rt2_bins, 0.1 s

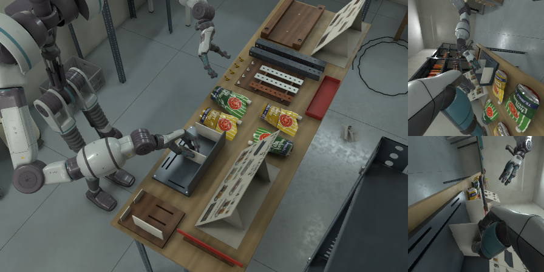R 677 -4 60, 72 10 -68, -2 99 13, 0, tips 20 50 152, 30 68 154, 6 71 154. L 593 396 205, 76 -1 -65, 0 100 -1, 119, tips 21 14 152, 30 -130 154, 6 -130 154. Base. Camera 1216 -812 1499, -30 51 -81, 87 50 -1

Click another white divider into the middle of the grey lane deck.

0 128 128 128 128 128 128 255 128 128 128 128 128 128 128 128 128 128 128 128 128 128 128 0 128 128 128 128 128 128 128 128 128 128 128 128
